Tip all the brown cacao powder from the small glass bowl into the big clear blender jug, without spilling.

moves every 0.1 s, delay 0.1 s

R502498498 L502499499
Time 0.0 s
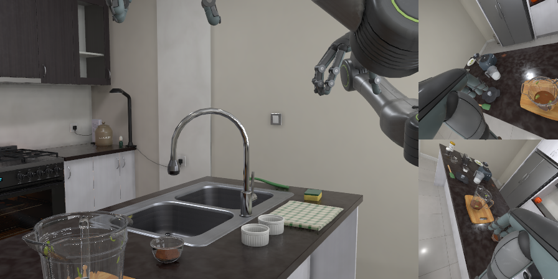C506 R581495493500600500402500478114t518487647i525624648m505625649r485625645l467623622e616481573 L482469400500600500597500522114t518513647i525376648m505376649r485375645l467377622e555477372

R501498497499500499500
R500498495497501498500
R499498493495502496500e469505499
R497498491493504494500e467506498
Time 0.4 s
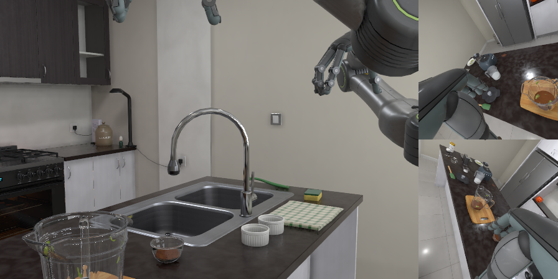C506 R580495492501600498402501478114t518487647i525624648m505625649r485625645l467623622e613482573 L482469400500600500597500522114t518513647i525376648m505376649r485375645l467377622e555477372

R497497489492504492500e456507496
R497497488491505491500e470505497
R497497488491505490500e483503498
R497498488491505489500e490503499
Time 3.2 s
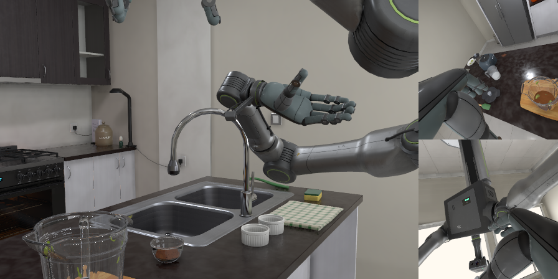C506 R556499467545466417579558519114t518487647i525624648m505625649r485625645l467623622e554548555 L482469400500600500598500522114t518513647i525376648m505376649r485375645l467377622e555477372

R474514504510508457500
R472516505509507457500
R470517506509507457500
R469520507509507457500
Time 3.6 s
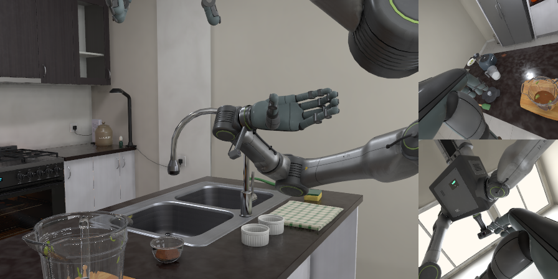C506 R545504468517459410599509514114t518487647i525624648m505625649r485625645l467623622e562560558 L482469400500600500598500522114t518513647i525376648m505376649r485375645l467377622e555477372

R468521508509507456500
R467524508508507456500
R466526509508508456500
R465528509508508457500
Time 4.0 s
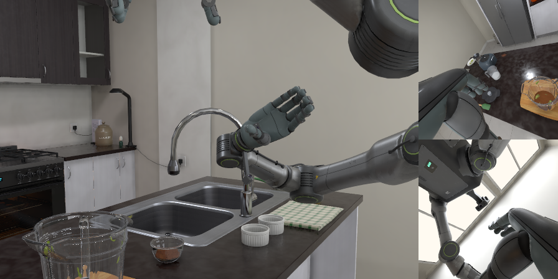C506 R533512471490467406591458505114t518487647i525624648m505625649r485625645l467623622e574568562 L482469400500600500598500522114t518513647i525376648m505376649r485375645l467377622e555477372

R465530510508508457500
R464533511507509457500
R464535511507510456500
R464538512506511456500
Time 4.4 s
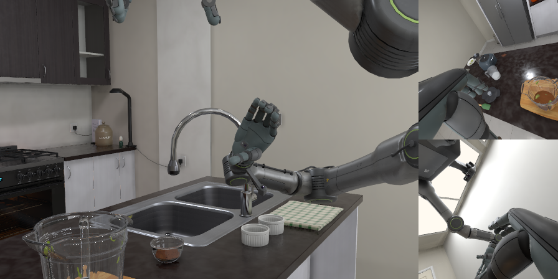C506 R519524474469487406558419493114t518487647i525624648m505625649r485625645l467623622e585570567 L482469400500600500598500522114t518513647i525376648m505376649r485375645l467377622e555477372

R465539513506512457500
R465541515505513457500
R466542516505514458500
R467543518504516458500
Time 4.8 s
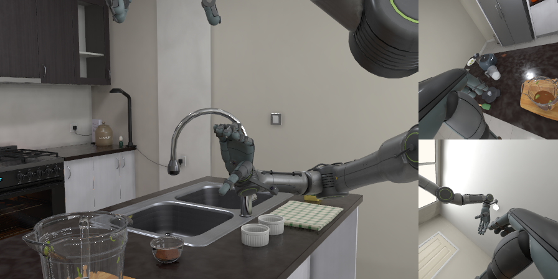C506 R506539479457512410509402483114t518487647i525624648m505625649r485625645l467623622e595568571 L482469400500600500598500522114t518513647i525376648m505376649r485375645l467377622e555477372

R468543520503518459500
R470541522502519461500
R473538523502519463500
R479530521501518470500
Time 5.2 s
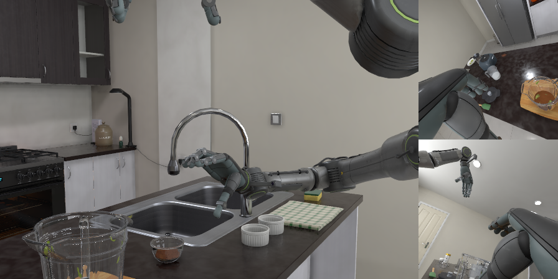C506 R494555487453536420459410484114t518487647i525624648m505625649r485625645l467623622e601564575 L482469400500600500597500522114t518513647i525376648m505376649r485375645l467377622e555477372

R485522519500516477500
R489516516499514482500
R491513515499513484500
R492513515499512485500
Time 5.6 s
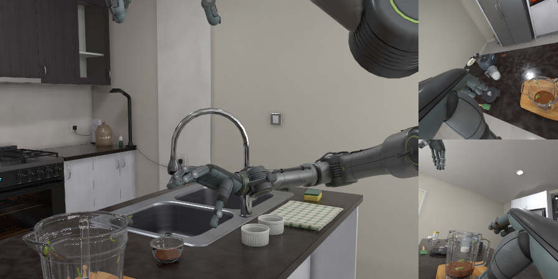C506 R488564494451549428433426495114t518487647i525624648m505625649r485625645l467623622e603559577 L482469400500600500598500522114t518513647i525376648m505376649r485375645l467377622e555477372

R494513515499513486500
R495512516498513486500
R495510517497514487500
R495510518497514487500
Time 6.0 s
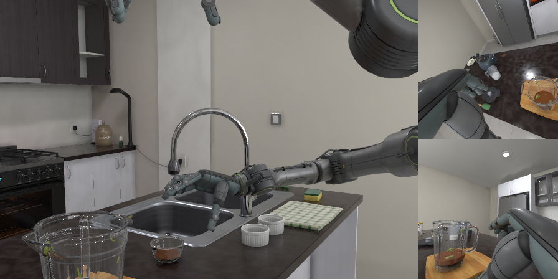C506 R484570499450556434421439507114t518487647i525624648m505625649r485625645l467623622e603557578 L482469400500600500598500522114t518513647i525376648m505376649r485375645l467377622e555477372

R495513524495519484500
R495517532493526480500
R497519540490532478500
R500518545488536478500
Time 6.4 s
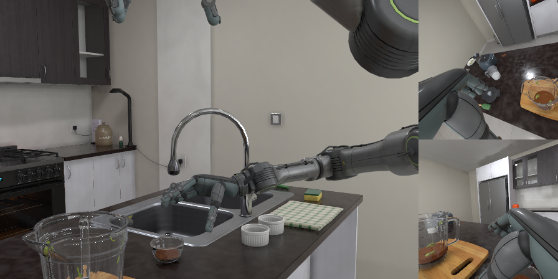C506 R482575509447562442415457531114t518487647i525624648m505625649r485625645l467623622e604554579 L482469400500600500598500522114t518513647i525376648m505376649r485375645l467377622e555477372

R505517546486538481500
R510516546486539483500
R515515543486538486500
R518514539488535488500
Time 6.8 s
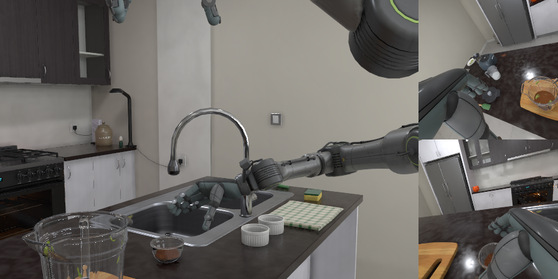C506 R482582525439566456431483571114t518487647i525624648m505625649r485625645l467623622e604551580 L482469400500600500598500522114t518513647i525376648m505376649r485375645l467377622e555477372

R518511531490529491500
R516508523493522494500
R511504514496514496500
R507502507498507498500
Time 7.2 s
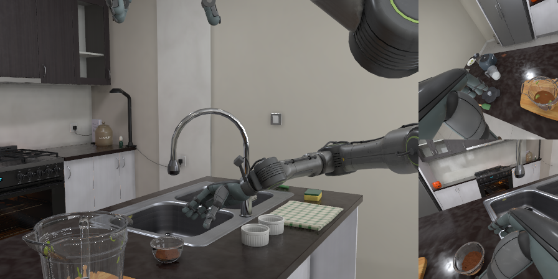C506 R488586536433568469457499590114t518487647i525624648m505625649r485625645l467623622e603551580 L482469400500600500598500522114t518513647i525376648m505376649r485375645l467377622e555477372

hold
hold
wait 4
R502497499
hold
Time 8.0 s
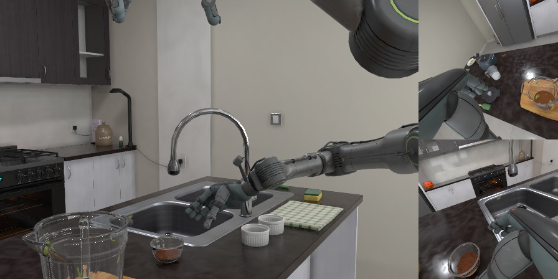C506 R488587537433568471461500592114t518487647i525624648m505625649r485625645l467623622e603551579 L482469400500600500597500522114t518513647i525376648m505376649r485375645l467377622e555477372

R502497499
hold
R502498499
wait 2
R497501499500499500500
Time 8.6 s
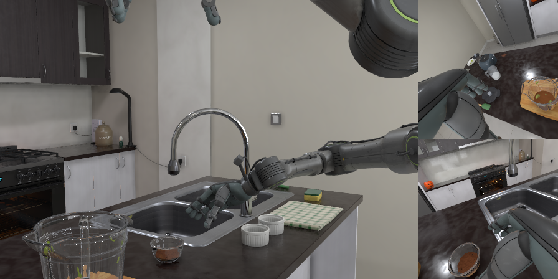C506 R489586537433568471461500592114t518487647i525624648m505625649r485625645l467623622e603550580 L482469400500600500598500522114t518513647i525376648m505376649r485375645l467377622e555477372

R491505499500496500500
R483512498500493500500
R476518496500490500500
R471523494500488500500
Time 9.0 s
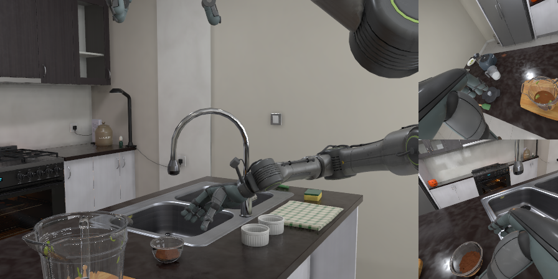C506 R485589537435568468456500590114t518487647i525624648m505625649r485625645l467623622e603554579 L482469400500600500597500522114t518513647i525376648m505376649r485375645l467377622e555477372

R468525491500487501500
R470525488500488501500
R473522486500489501500
R477518486500491501500
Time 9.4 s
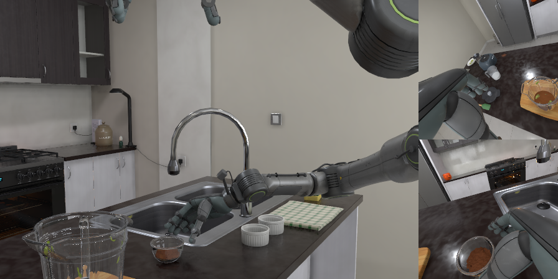C506 R474598534440568458443501582114t518487647i525624648m505625649r485625645l467623622e599568573 L481469400500600500598500522114t518513647i525376648m505376649r485375645l467377622e555477372

R481514487501492501500
R485511488500494500500
R489509489500496500500
R493506492
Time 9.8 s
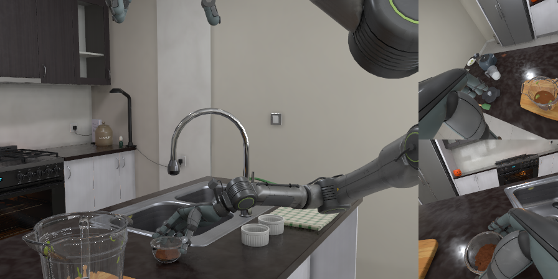C506 R467603529444568453436500577114t518487647i525624648m505625649r485625645l467623622e595578567 L482469400500600500597500522114t518513647i525376648m505376649r485375645l467377622e555477372

hold
hold
R501499499
hold
hold
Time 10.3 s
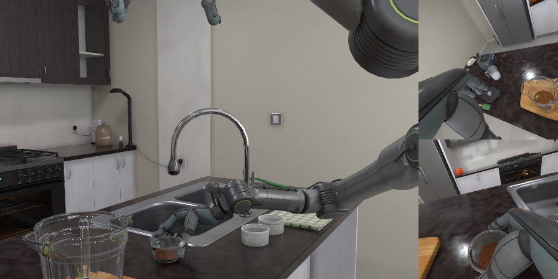C506 R466604528444568452435500576114t518487647i525624648m505625649r485625645l467623622e593581564 L482469400500600500597500522114t518513647i525376648m505376649r485375645l467377622e555477372

Rt500502501i500498501m500498500r500498500l500499501
Rt500505501i500495501m500494500r500494500l500496502
Rt500508501i500492501m500491500r500491500l500494503
Rt500510500i500490500m500490500r500490500l500493504
Rt500511500i500490500m500489500r500490500
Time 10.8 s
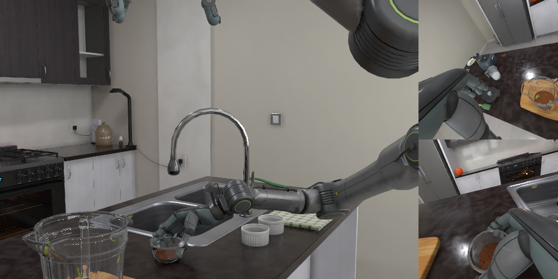C506 R466605528444568452435500576106t518494648i525617650m505618649r485618645l467618625e593581564 L482469400500600500598500522114t518513647i525376648m505376649r485375645l467377622e555477372

Rt500511500i500503500m500489500r500489500l501495502
Rt500511500m500489500r500489500l501494502
Rt500506500m500495500r500495500l500495502
Rt499500500m499500500r500501500l499496501
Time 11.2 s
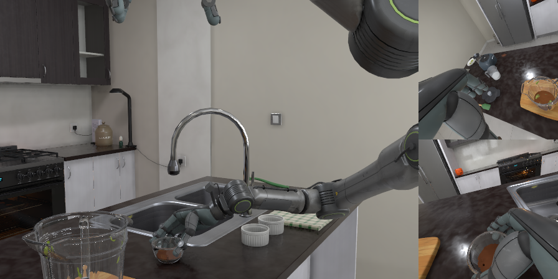C506 R466605528444568452435500576088t518506648i525618650m505606649r485604645l468607629e593581564 L482469400500600500598500522114t518513647i525376648m505376649r485375645l467377622e555477372

Rt500507501i500496501m500498500l499503499
Rt501516500i500491502m500496500
Rt501522499i500489501m501494499
Rt501518499m501492499
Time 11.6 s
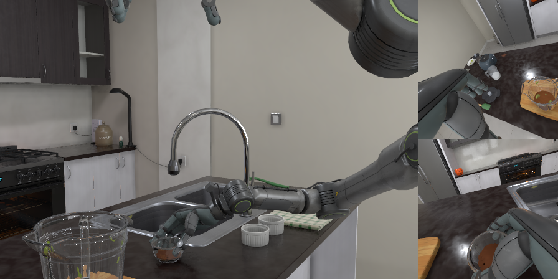C506 R466605528444568452435500576083t518510649i525614651m504608649r485607645l467609629e593581564 L482469400500600500597500522114t518513647i525376648m505376649r485375645l467377622e555477372

Rt500517499i499493501m501489499l500499500
R501497499t500517498i499493500m500488499r500499500l500498501
R501493499500499500500r500498500
R501488499
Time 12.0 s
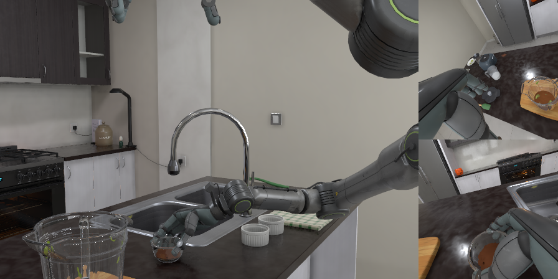C506 R466605528445568453435500576081t518511648i525611650m504608649r485606645l467608629e593581564 L482469400500600500597500522114t518513647i525376648m505376649r485375645l467377622e555477372

R501480499
R501471499501498501500
R499461497501496501500
R498453495500494500500
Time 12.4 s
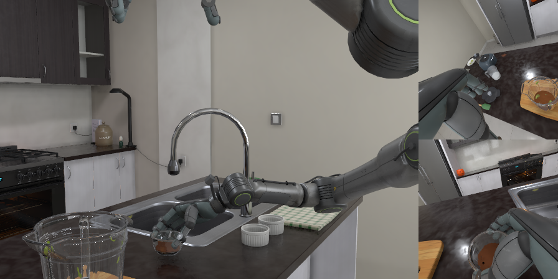C506 R466598528445568452434500575080t518511648i524611650m504607649r485605645l467607630e592577566 L481469400500600500598500522114t518513647i525376648m505376649r485375645l467377622e555477372

R495446492500491500500
R493441489500488500500
R491439486501486501500t499518499i501495501m501488499
R489439482502484501500
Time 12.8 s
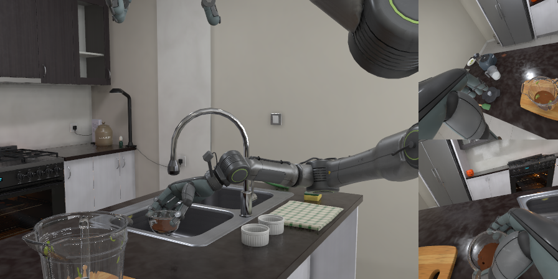C506 R464581525451568446426500567080t519511648i524611650m504607649r485605645l467607630e588564571 L482469400500600500597500522114t518513647i525376648m505376649r485375645l467377622e555477372

R487441477502482501500
R485443473503480501500
R483447468504478502500
R482451463504478502500
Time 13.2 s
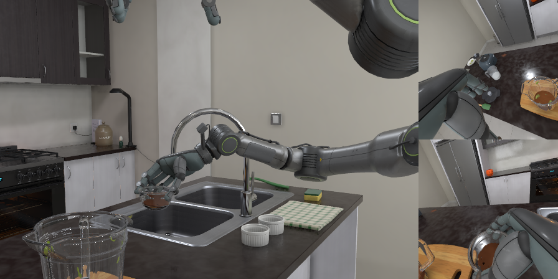C506 R459562517463570439414498550081t518511648i525611650m504607649r485605645l467607630e579553571 L482469400500600500597500522114t518513647i525376648m505376649r485375645l467377622e555477371

R481456458504478503500
R481460454504479503500
R481467451505480504500
R483473451504482504500
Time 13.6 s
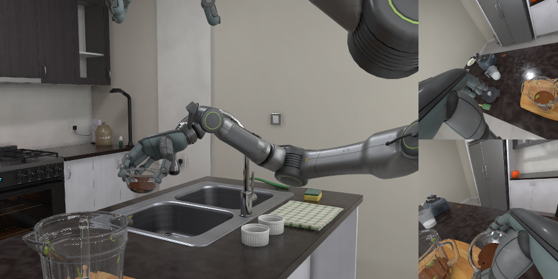C506 R453548503477572435404494527081t518511648i525611650m504607649r485605645l467607630e563553561 L481469400500600500597500522114t518513647i525376648m505376649r485375645l467377622e555477372

R485481454504485504500
R488486460503489503500 L503499499
R491491469502492503500
R494493477502495502500
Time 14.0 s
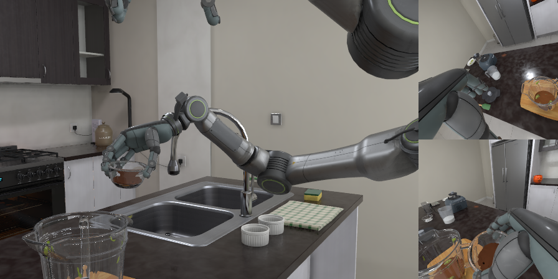C506 R447542488486574435401489509081t518511648i525611650m505607649r485605645l467607630e548555547 L481469400500600500597500522114t518513647i525376648m505376649r485375645l467377622e555477372

R498496487
hold
hold
hold
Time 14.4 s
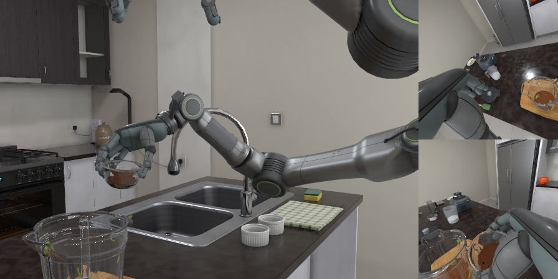C506 R446542484487575435401488506081t518511648i525611650m505607649r485605645l467607630e544556542 L481469400500600500598500522114t518513647i525376648m505376649r485375645l467377622e555477372

hold
hold
R497497490502497502500
R492496480504495504500
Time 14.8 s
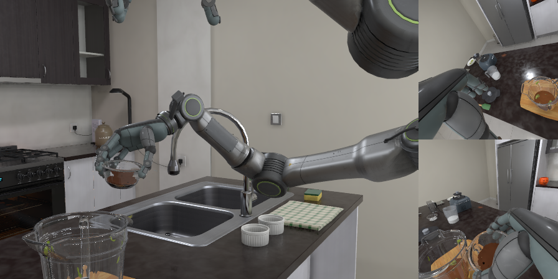C506 R446542484487575435401488506081t518511648i525611650m505607649r485605645l467607630e544556542 L481469400500600500597500522114t518513647i525376648m505376649r485375645l467377622e555477372

R486495466507492506500
R482494457510490508500t501518499i499494501
R479493451513487510500
R478492449514485512500
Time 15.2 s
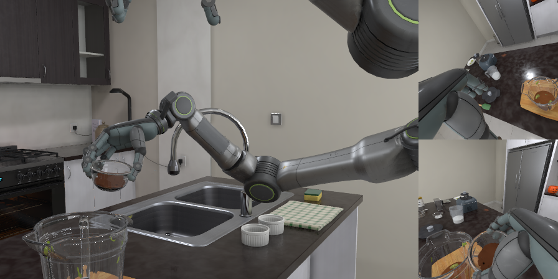C506 R440541473488579440402481495081t518511648i525611650m504607649r485605645l467607630e537557533 L481469400500600500597500522114t518513647i525376648m505376649r485375645l467377622e555477372

R478493452515485512500
R480494456515485513500
R482495461515485513500
R485495465515484513500
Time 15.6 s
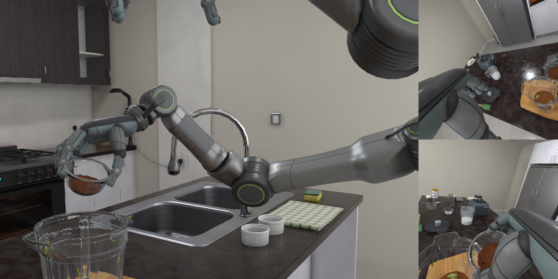C506 R432540458486587452408471473081t519511648i525611650m504607649r485605645l467607630e527555515 L481469400500600500598500522114t518513647i525376648m505376649r485375645l467377622e555477372

R487496469515484513500
R490497472515484513500
R493498476514485514500
R496498479514485514500t499518499m501489499
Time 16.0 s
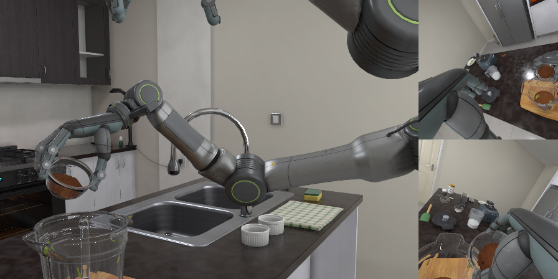C506 R427540449481592465420465451081t519511648i525611650m504607649r485605645l467607630e521551502 L481469400500600500597500522114t518513647i525376648m505376649r485375645l467377622e555477372

R500499483513484514500
R502500486513484514500
R505500488512484514500
R507501490511485514500
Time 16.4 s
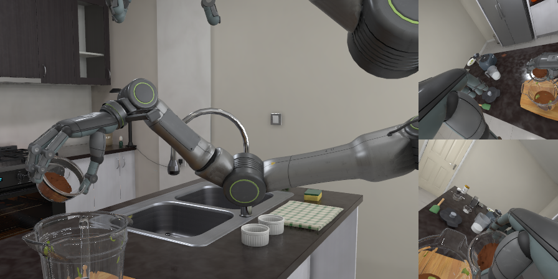C506 R426540444472593475437463432081t518510648i525611650m505607649r485605645l467607630e520549497 L481469400500600500597500522114t518513647i525376648m505376649r485375645l467377622e555477372

R508501492511485514500
R508502493510486514500
R508501493509486514500
R509501493508487514500
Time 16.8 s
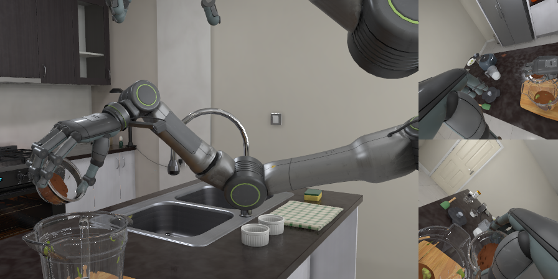C506 R427541441460590481457464418081t518510648i525611650m505607649r485605645l467607630e520551496 L481469400500600500598500522114t518513647i525376648m505376649r485375645l467377622e555477372

R509501494508487514500
R509500495507487514500
R509499495507487515500
R510499496506488515500t498518499
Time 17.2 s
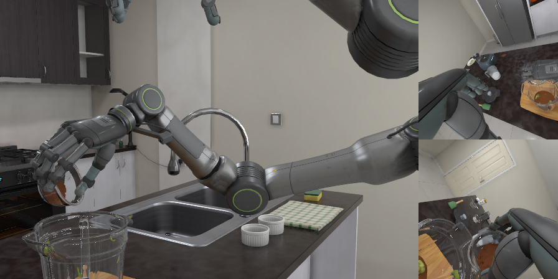C506 R429541440448584482476466409081t519511648i525611650m505607649r485605645l467607630e521555496 L481469400500600500598500522114t518513647i525376648m505376649r485375645l467377622e555477372

R510500497505488515500
R510500497505488515500
R510501498504488516500
R510502498504488516500
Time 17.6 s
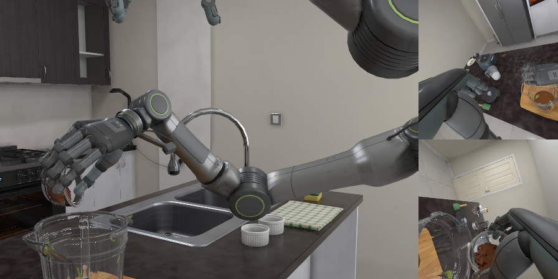C506 R431541439437575479495469405081t518510648i525611650m505607649r485605645l467607630e523559499 L481469400500600500598500522114t518513647i525376648m505376649r485375645l467377622e555477372

R510501499503489516500
R510501499502489516500
R511499500501489517500
R510500500501489517500
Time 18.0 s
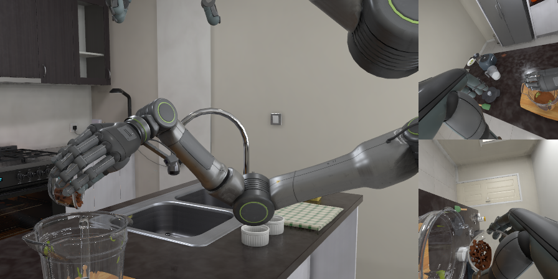C506 R433542438427562473513474404081t518510648i525611650m505607649r485605645l467607630e526564503 L481469400500600500598500522114t518513647i525376648m505376649r485375645l467377622e555477372

R510499501500489517500t501520498i500493500m500490499r500499500l500499500
R509501501499490517500
R509501502498490517500
R509501503498490518500
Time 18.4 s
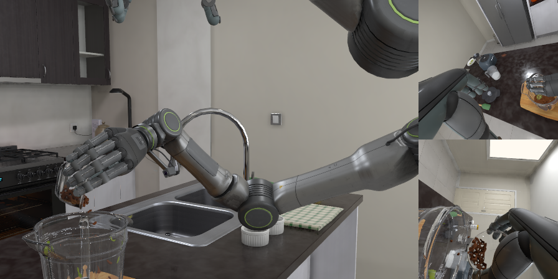C506 R436542438420547463530478407080t519511648i525610650m505607649r485605645l467606630e529568507 L482469400500600500598500522114t518513647i525376648m505376649r485375645l467377622e555477372

R509501503497490518500
R509501503496491519500
R508501504494491519500
R508500504493491520500
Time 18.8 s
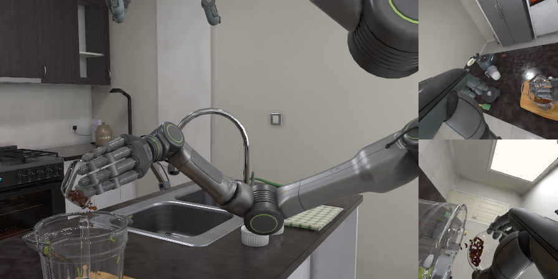C506 R438541439417528452544483412080t519511648i525610650m505607649r485605645l467606630e533573512 L482469400500600500598500522114t518513647i525376648m505376649r485375645l467377622e555477372

R507500505492490520500
R507499505491491521500
R506498505491491520500
R506497505490492519500
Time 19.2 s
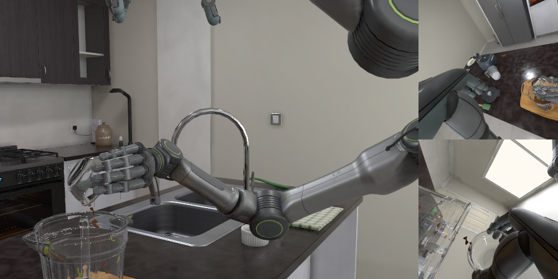C506 R440541440419503442558487419080t519511648i525610650m505607649r485605645l467606630e537577515 L481469400500600500598500522114t518513647i525376648m505376649r485375645l467377622e555477372

R505496504491494516500
R504497503492496513500
hold
R502498500498499504500
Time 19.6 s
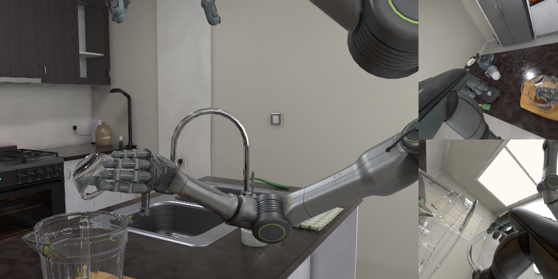C506 R442539442425483437565490425080t519511648i525610650m505607649r485605645l467606630e539580515 L481469400500600500598500522114t518513647i525376648m505376649r485375645l467377622e555477372

Rt498519498
hold
hold
hold
